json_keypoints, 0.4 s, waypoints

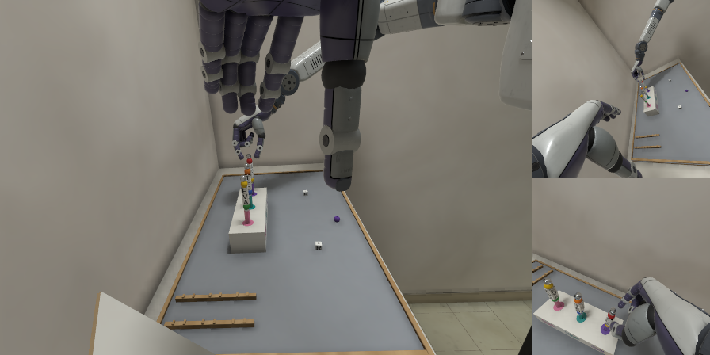R 561 -351 183, 0 37 -93, 100 0 0, 15, tips 15 26 124, 15 68 126, 6 43 74, -10 40 66, -21 39 60. L 479 151 363, 11 -23 -97, -40 88 -26, 96, tips 15 12 123, 21 -106 124, 4 -106 125, -13 -107 122, -28 -104 102. Base. Camera 493 349 408, 3 -92 -39, -100 -1 -7
{"right": {"points": [561.1, -395.4, 294.3, 544.1, -351.1, 182.7, 578.8, -351.1, 182.8], "thumb": [15.5, 25.7, 124.2], "index": [15.1, 67.7, 125.5], "middle": [6.4, 43.0, 74.3], "ring": [-9.6, 40.2, 66.2], "little": [-21.0, 39.3, 59.8]}, "left": {"points": [466.2, 178.7, 479.2, 456.1, 201.8, 348.3, 502.4, 99.7, 378.1], "thumb": [15.0, 12.0, 123.1], "index": [21.1, -105.7, 124.2], "middle": [4.0, -106.2, 125.3], "ring": [-12.5, -106.9, 121.5], "little": [-28.1, -104.4, 102.2]}, "base": [0.0, 0.0, 0.000]}

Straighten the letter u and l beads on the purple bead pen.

{"right": {"points": [503.6, -367.5, 345.0, 480.1, -339.3, 228.2, 528.4, -341.5, 227.9], "thumb": [15.4, 13.6, 124.2], "index": [15.2, 80.1, 125.6], "middle": [6.4, 43.0, 74.0], "ring": [-9.7, 40.3, 65.8], "little": [-21.6, 39.1, 59.0]}, "left": {"points": [466.1, 178.9, 479.5, 456.0, 202.0, 348.7, 502.3, 99.9, 378.5]}, "base": [0.0, 0.6, 0.000]}
